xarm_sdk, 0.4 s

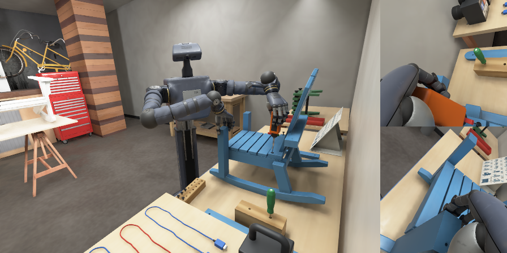R 372 71 324, 0 0 -100, -54 84 0, 57, tips 14 10 125, 21 82 125, 4 83 125, -13 76 122, -27 77 109. L 557 241 394, 2 -2 -100, -96 28 -2, 36, tips -5 -21 121, 21 -66 124, 7 -77 126, -14 -74 122, -28 -68 109. Base. Camera 1236 -391 664, -91 29 -30, 33 94 -7
right.set_servo_cartesian([372.4, 71.1, 323.8, -179.8, 0.0, -147.6])
right.set_gripper_position(505)
right.move_thumb(14.4, 10.2, 124.5)
right.move_index(21.4, 81.8, 125.1)
right.move_middle(4.1, 82.8, 125.5)
right.move_ring(-12.8, 75.9, 121.6)
right.move_little(-27.5, 77.4, 109.3)
left.set_servo_cartesian([556.9, 240.8, 393.7, -178.8, -0.6, -106.3])
left.set_gripper_position(320)
left.move_thumb(-4.7, -20.6, 121.4)
left.move_index(20.5, -66.1, 124.5)
left.move_middle(6.8, -77.3, 126.3)
left.move_ring(-13.9, -73.7, 121.8)
left.move_little(-27.6, -67.5, 109.1)
base.move(0.0, 0.0, 0.0)

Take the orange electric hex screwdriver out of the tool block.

right.set_servo_cartesian([371.2, 71.3, 324.1, -179.9, 0.0, -147.8])
right.set_gripper_position(371)
right.move_thumb(19.3, 29.4, 122.6)
right.move_index(20.9, 71.6, 124.1)
right.move_middle(3.9, 76.2, 124.4)
right.move_ring(-12.8, 75.7, 121.6)
right.move_little(-27.4, 77.2, 109.3)
left.set_servo_cartesian([554.8, 241.8, 394.6, -179.2, -0.3, -115.2])
left.set_gripper_position(196)
left.move_thumb(26.1, -46.9, 116.5)
left.move_index(19.1, -61.9, 123.5)
left.move_middle(2.8, -62.4, 122.3)
left.move_ring(-13.6, -70.2, 120.9)
left.move_little(-27.7, -67.3, 109.1)
